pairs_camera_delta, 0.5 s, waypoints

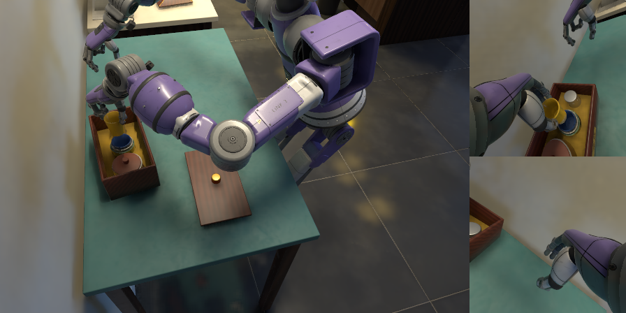R -429 -305 1085, -4 63 78, -93 26 -26, 51, tips 15 13 124, 24 80 125, 6 80 125, -10 40 66. L -341 -110 910, -5 63 77, 92 33 -22, 43, tips 15 -18 124, 24 -76 126, 6 -75 125, -10 -43 56. Base. Camera 820, 4 -63 -77

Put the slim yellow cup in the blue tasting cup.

R: position x=+0 y=+0 z=+0 grip=-1 thumb thumb_x=+0 thumb_y=+0 thumb_z=+0 index index_x=+0 index_y=-1 index_z=+0 middle middle_x=+0 middle_y=+0 middle_z=+0 ring ring_x=+0 ring_y=+0 ring_z=-1 | L: position x=-2 y=+21 z=+27 grip=-15 thumb thumb_x=+1 thumb_y=-17 thumb_z=-3 index index_x=-1 index_y=+10 index_z=-2 middle middle_x=+0 middle_y=+9 middle_z=-2 ring ring_x=+0 ring_y=+0 ring_z=+0 | base forward=+0 left=+0 turn_left=+0.0
